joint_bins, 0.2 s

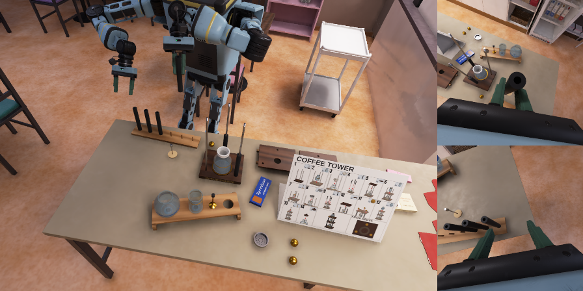R joints 84 56 -91 126 -138 66 -115, 456 -198 215, 55 15 -82, 26 -96 0, 70. L joints 111 32 -78 113 64 -113 99, 489 174 466, 57 31 -76, 48 -88 1, 20. Torso joints 506. Base. Camera 1191 670 993, -61 -27 -74, -45 89 5

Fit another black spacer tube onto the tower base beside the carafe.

128 128 128 129 128 128 128 161 150 137 100 114 139 139 139 23 128 128 128 128
